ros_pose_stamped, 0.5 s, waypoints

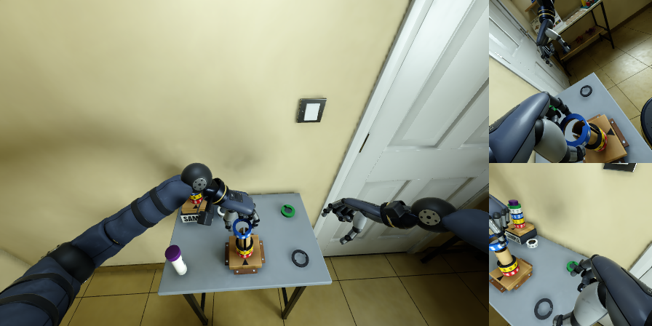R 423 -288 186, -10 49 -87, 98 21 0, 51, tips 15 2 124, 15 91 126, 6 44 75, -10 41 66, -22 39 59. L 442 -16 176, -6 -1 -100, -8 100 0, 35, tips 15 -12 124, 15 -81 126, 6 -45 63, -10 -43 56, -22 -41 51. Base. Camera 135 -5 685, 76 -4 -64, -6 -100 0
right_pose: {position: {x: 0.4230, y: -0.2879, z: 0.1856}, orientation: {x: -0.608, y: -0.751, z: -0.163, w: 0.200}}
right_gripper: {position: 0.0506}
right_thumb: {thumb_x: 0.0149, thumb_y: 0.0019, thumb_z: 0.1244}
right_index: {index_x: 0.0151, index_y: 0.0912, index_z: 0.1256}
right_middle: {middle_x: 0.0062, middle_y: 0.0439, middle_z: 0.0746}
right_ring: {ring_x: -0.0098, ring_y: 0.0408, ring_z: 0.0656}
right_little: {little_x: -0.0216, little_y: 0.0392, little_z: 0.0592}
left_pose: {position: {x: 0.4425, y: -0.0163, z: 0.1761}, orientation: {x: 0.041, y: -0.999, z: 0.002, w: 0.029}}
left_gripper: {position: 0.0354}
left_thumb: {thumb_x: 0.0151, thumb_y: -0.0124, thumb_z: 0.1244}
left_index: {index_x: 0.0151, index_y: -0.0805, index_z: 0.1255}
left_middle: {middle_x: 0.0061, middle_y: -0.0449, middle_z: 0.0628}
left_ring: {ring_x: -0.0100, ring_y: -0.0428, ring_z: 0.0557}
left_little: {little_x: -0.0218, little_y: -0.0413, little_z: 0.0511}
base: {forward: 0.0000, left: 0.0000, turn_left: 0.000}

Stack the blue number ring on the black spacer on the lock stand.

right_gripper: {position: 0.0500}
right_thumb: {thumb_x: 0.0150, thumb_y: 0.0024, thumb_z: 0.1243}
right_index: {index_x: 0.0150, index_y: 0.0907, index_z: 0.1255}
right_middle: {middle_x: 0.0062, middle_y: 0.0439, middle_z: 0.0747}
right_ring: {ring_x: -0.0098, ring_y: 0.0408, ring_z: 0.0650}
right_little: {little_x: -0.0213, little_y: 0.0391, little_z: 0.0590}
left_pose: {position: {x: 0.4395, y: -0.0250, z: 0.1712}, orientation: {x: -0.006, y: -1.000, z: 0.001, w: 0.026}}
left_gripper: {position: 0.0204}
left_thumb: {thumb_x: 0.0159, thumb_y: -0.0249, thumb_z: 0.1233}
left_index: {index_x: 0.0160, index_y: -0.0689, index_z: 0.1244}
left_middle: {middle_x: 0.0060, middle_y: -0.0444, middle_z: 0.0632}
left_ring: {ring_x: -0.0101, ring_y: -0.0431, ring_z: 0.0555}
left_little: {little_x: -0.0213, little_y: -0.0410, little_z: 0.0514}
base: {forward: -0.0001, left: 0.0000, turn_left: 0.000}
